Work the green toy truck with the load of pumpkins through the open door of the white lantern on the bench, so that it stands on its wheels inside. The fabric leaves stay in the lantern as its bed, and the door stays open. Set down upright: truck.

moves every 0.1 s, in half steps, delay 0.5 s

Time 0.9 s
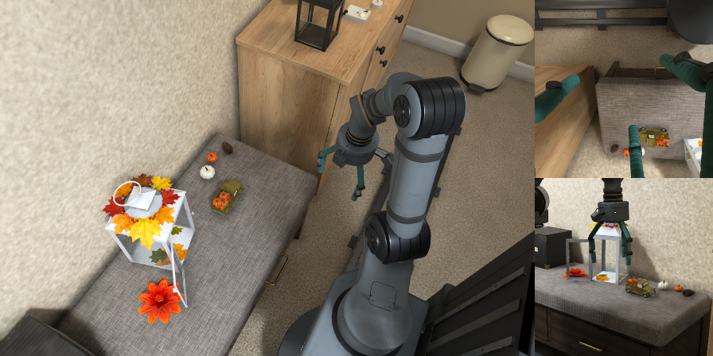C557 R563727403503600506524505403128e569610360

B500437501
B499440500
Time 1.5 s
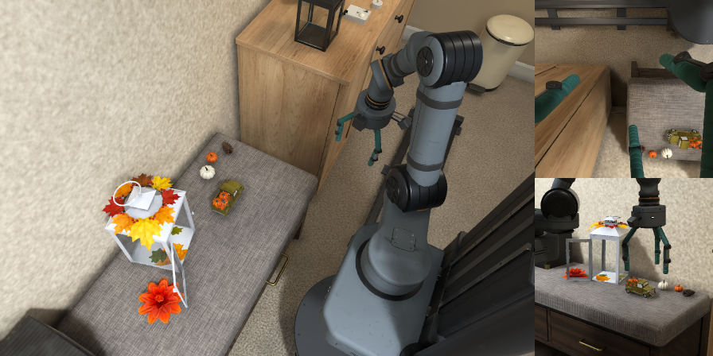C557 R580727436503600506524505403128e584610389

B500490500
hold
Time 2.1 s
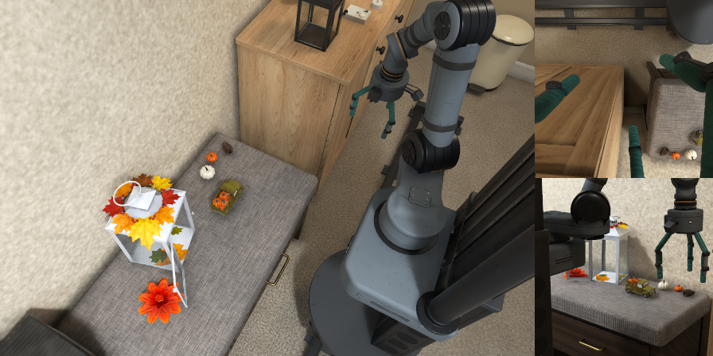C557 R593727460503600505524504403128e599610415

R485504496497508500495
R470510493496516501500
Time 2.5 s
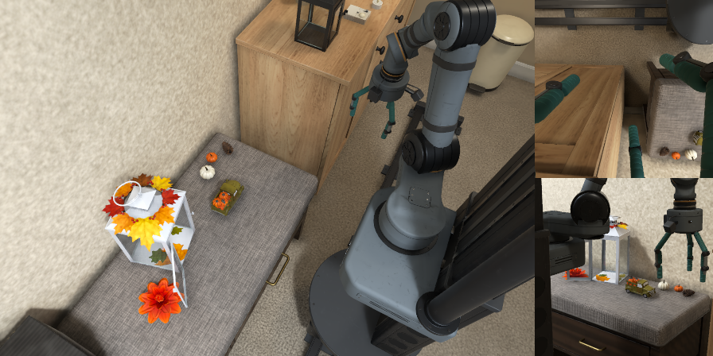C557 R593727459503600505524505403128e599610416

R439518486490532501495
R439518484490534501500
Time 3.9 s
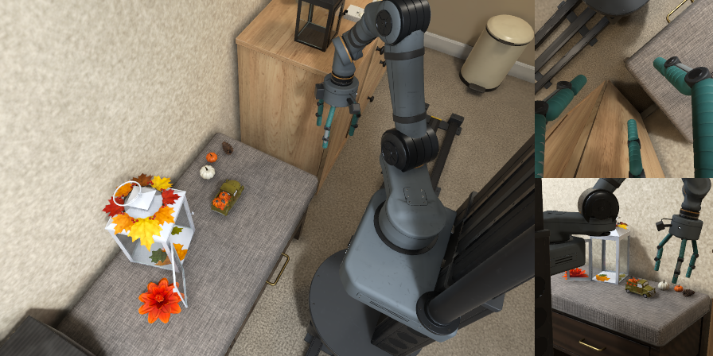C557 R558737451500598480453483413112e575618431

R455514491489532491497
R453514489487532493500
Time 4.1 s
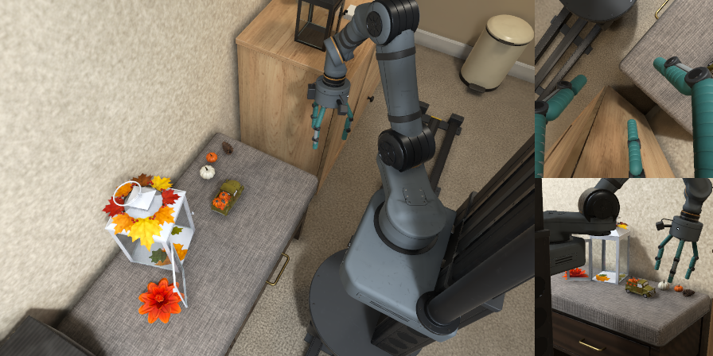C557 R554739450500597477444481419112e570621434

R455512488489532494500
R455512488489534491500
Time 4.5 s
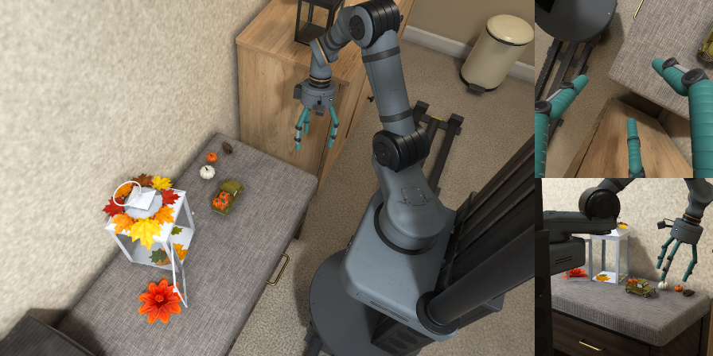C557 R544741448499595469425479438108e563626438

R458512491487532490500
R455512491486532491500
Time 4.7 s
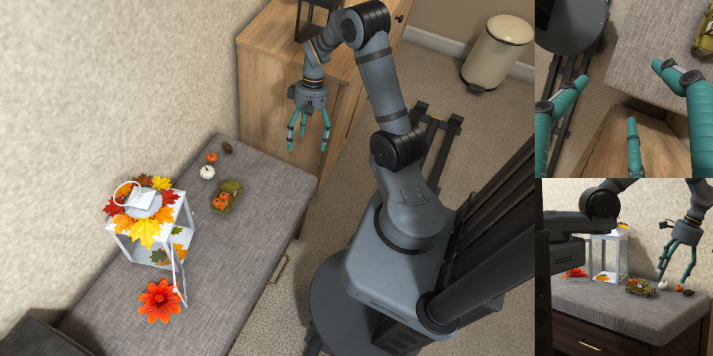C557 R537743446497593463415478451105e559629440

R455512488486532491497
R456512489487532490500
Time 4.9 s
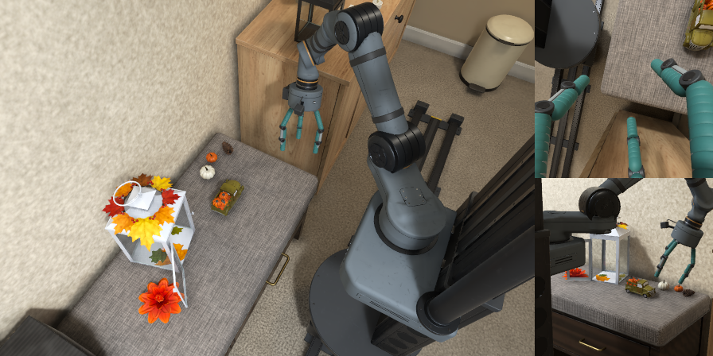C557 R532745445496591460409480464104e556631442

R456512489486530488500
R456512489485530490500
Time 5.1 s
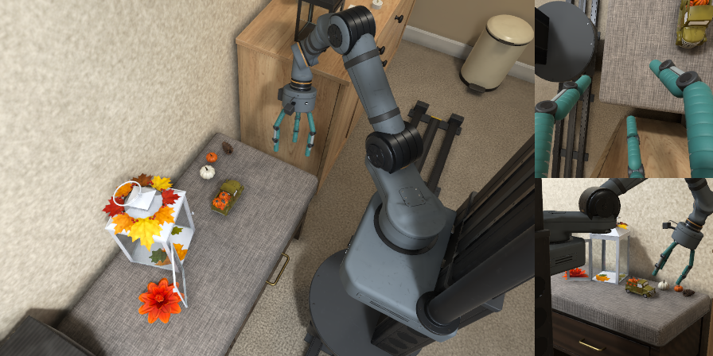C557 R529746444495590457406481473101e553635443

R456512489485530490500
R458512491485530490500
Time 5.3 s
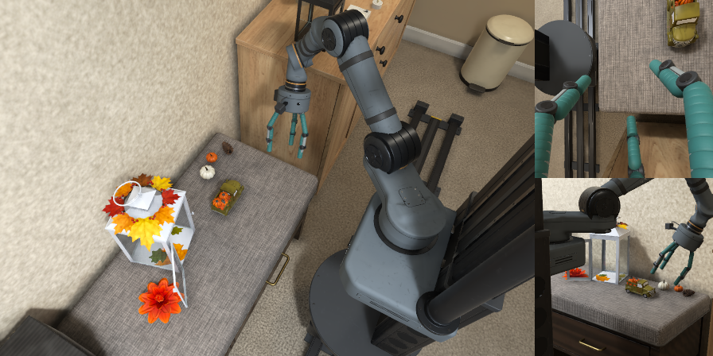C557 R523747443492587452402485489100e550638445

R455512491483530488497
R455512491483530488497
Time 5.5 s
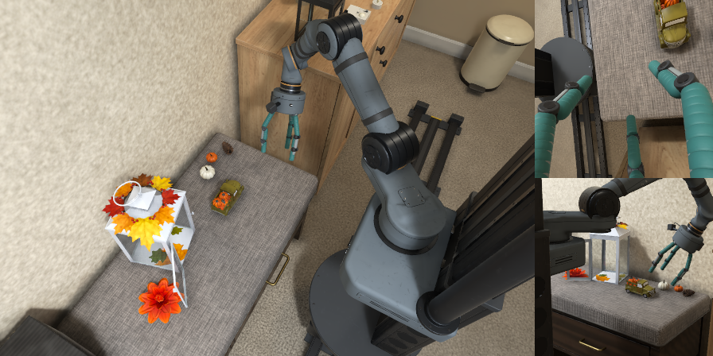C557 R518748442490585448401489501098e547641446

R456512489482530487500
R456512489482528487500
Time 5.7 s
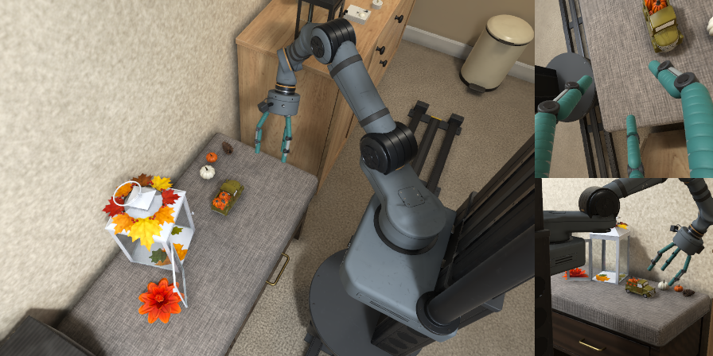C557 R513750441488582444401494513098e545645447

R453512489482528487500
R453512489480528488500
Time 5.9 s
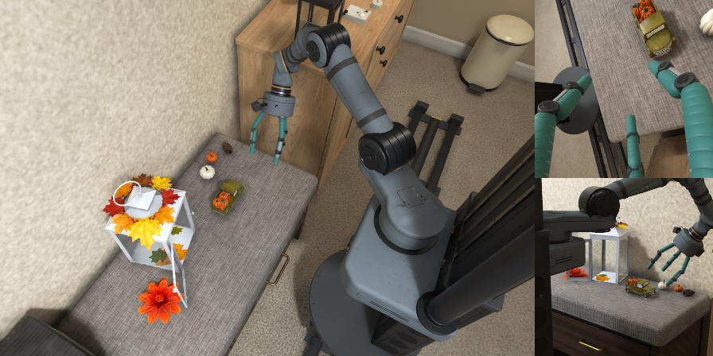C557 R510751440485580441402498521098e543650449

R455512488480528488500
R453512489480526488500
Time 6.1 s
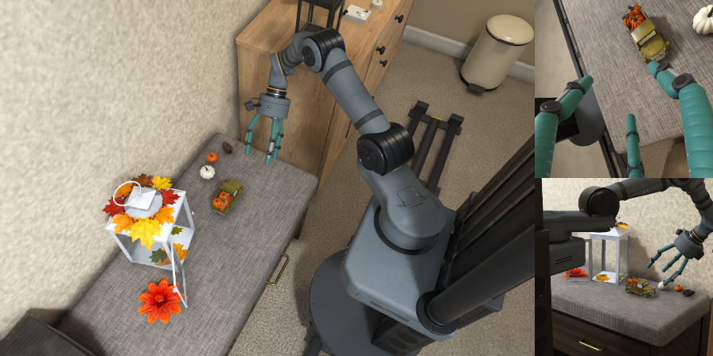C557 R505752439482576438405504532095e540654450

R453512489479526490500
R458512491480524491500
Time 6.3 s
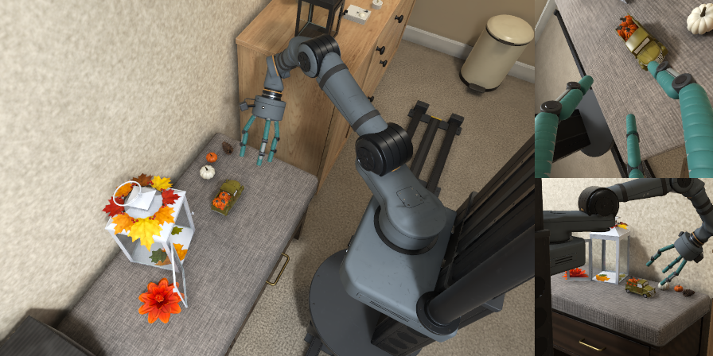C557 R499754437479572434411514543095e538659450

R463510494485522493500
R473508495489514494500
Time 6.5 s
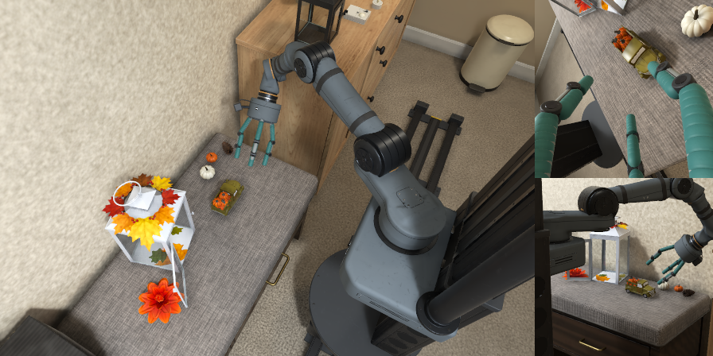C557 R495755437476569431415520549095e536664451

R483504497492510497500
R493502498
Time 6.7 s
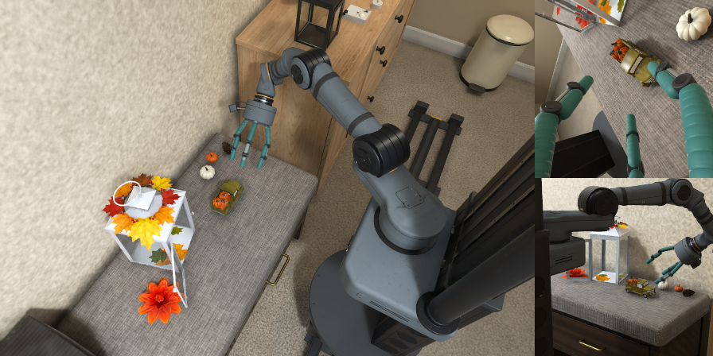C557 R489756435472563428423530556095e535670451

hold
hold
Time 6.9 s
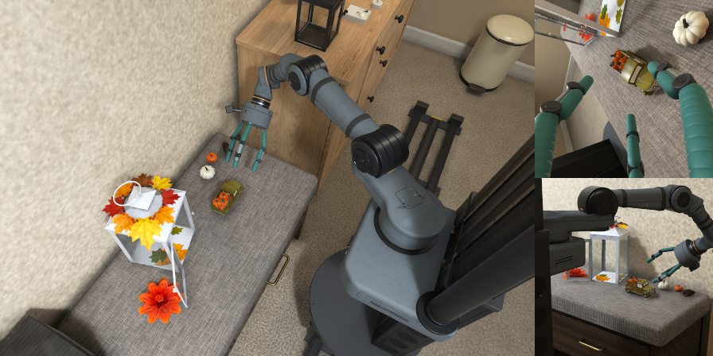C557 R484757434468559426429537560095e534675451

R499502496500500500503
R497506489
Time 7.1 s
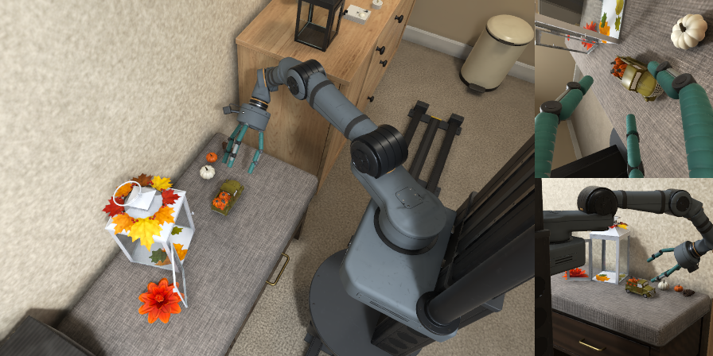C557 R482758434466557425433541562095e533679451

R496512479
R495516472
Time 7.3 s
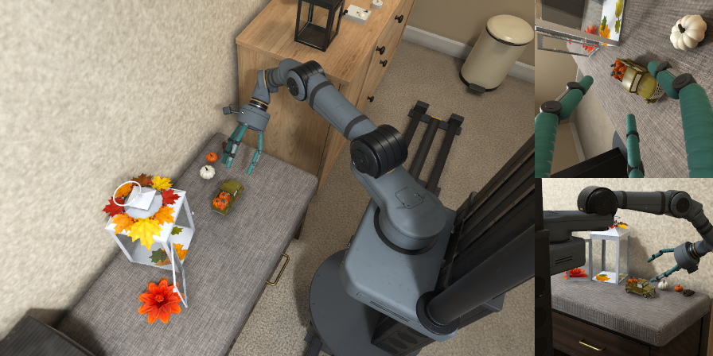C557 R481758433464556425434542563095e533680451

R491520465501500501500
R489526460
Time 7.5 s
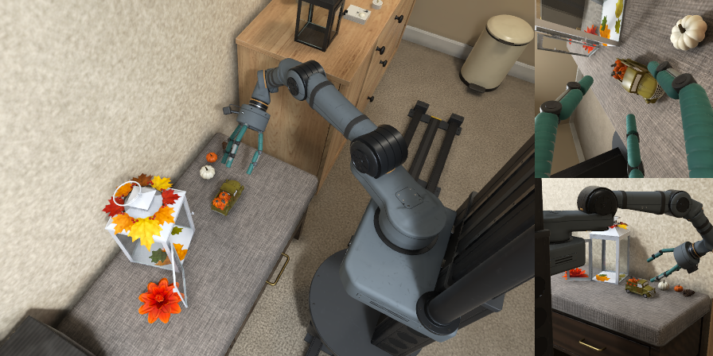C557 R481758433464556425434542563095e533680451

R488528464
R489528472
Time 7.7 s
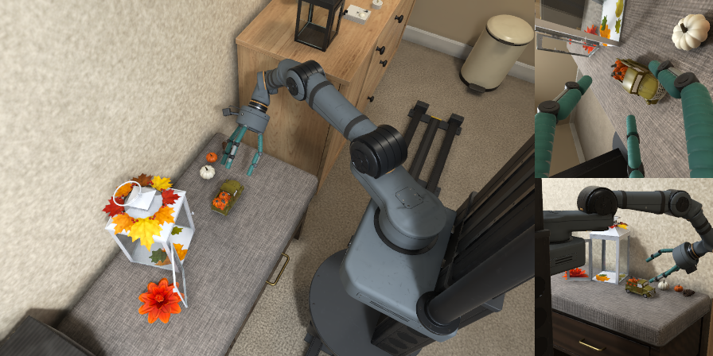C557 R481759432464556425434542563098e533680450

R490526476
R490524481
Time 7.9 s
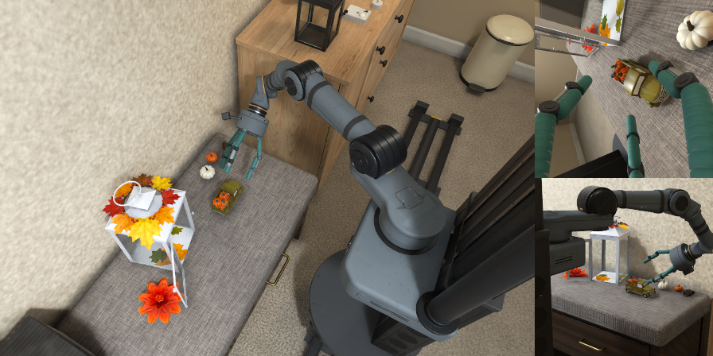C557 R480761428464556425434542563098e531679450

R493520487
R494516491
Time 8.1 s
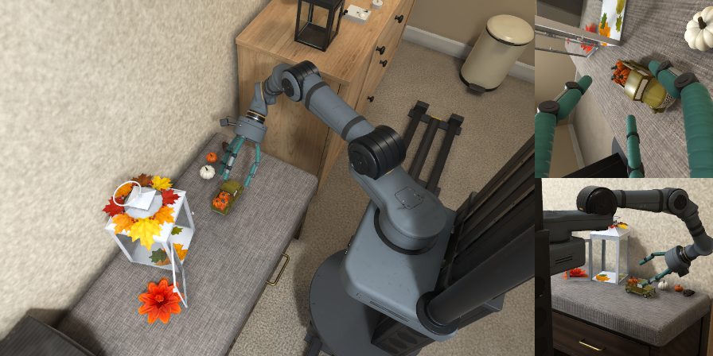C557 R479764424464556425434541563098e529678448

R497510494
R499508496
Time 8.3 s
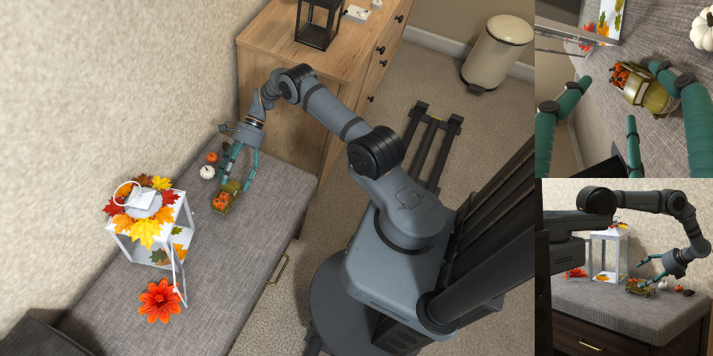C557 R478766422464556425434541563098e527680447

hold
hold
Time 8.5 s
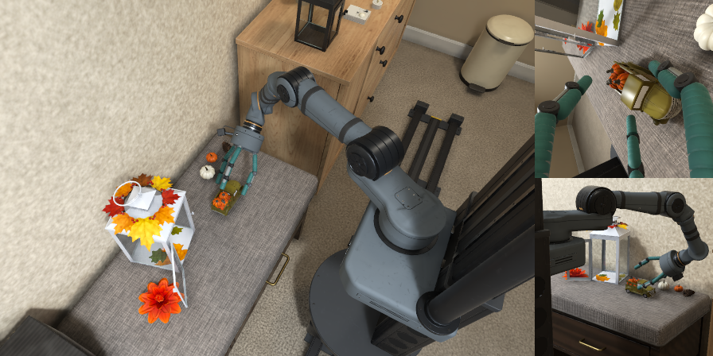C557 R476769419464556425434541563098e526681446

hold
R500500500500500500460
